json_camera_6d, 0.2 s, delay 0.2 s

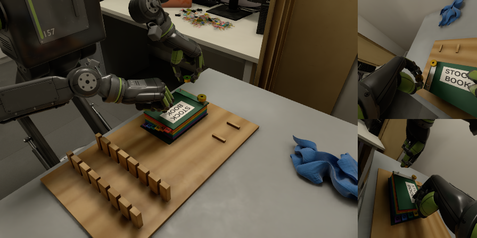R -41 -24 724, 41 61 68, 85 -52 -5, 0, tips 21 44 81, 17 48 124, 6 44 74, -10 40 67, -23 39 60. L 24 -122 792, 1 78 63, -99 7 -7, 17, tips 15 -30 124, 24 -62 126, 6 -62 125, -10 -42 56, -22 -42 51. Base. Camera 1314, -1 -77 -64
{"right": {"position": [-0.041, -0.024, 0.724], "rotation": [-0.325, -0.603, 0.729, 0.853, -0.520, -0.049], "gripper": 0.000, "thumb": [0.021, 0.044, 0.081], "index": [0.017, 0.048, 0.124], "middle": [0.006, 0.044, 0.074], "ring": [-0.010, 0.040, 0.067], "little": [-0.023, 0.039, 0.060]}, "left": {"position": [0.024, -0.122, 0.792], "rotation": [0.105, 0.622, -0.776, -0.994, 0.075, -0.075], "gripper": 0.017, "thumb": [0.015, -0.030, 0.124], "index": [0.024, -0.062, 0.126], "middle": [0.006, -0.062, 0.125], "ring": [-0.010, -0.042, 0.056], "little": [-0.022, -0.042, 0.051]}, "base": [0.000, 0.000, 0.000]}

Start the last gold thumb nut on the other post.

{"right": {"position": [-0.040, -0.020, 0.727], "rotation": [-0.323, -0.603, 0.729, 0.854, -0.518, -0.051], "gripper": 0.000, "thumb": [0.021, 0.044, 0.081], "index": [0.017, 0.048, 0.125], "middle": [0.006, 0.044, 0.075], "ring": [-0.010, 0.040, 0.067], "little": [-0.023, 0.039, 0.060]}, "left": {"position": [0.000, -0.124, 0.811], "rotation": [0.342, 0.592, -0.730, -0.940, 0.221, -0.261], "gripper": 0.003, "thumb": [0.016, -0.043, 0.120], "index": [0.022, -0.053, 0.123], "middle": [0.006, -0.055, 0.122], "ring": [-0.010, -0.043, 0.055], "little": [-0.022, -0.042, 0.051]}, "base": [0.000, 0.000, 0.000]}
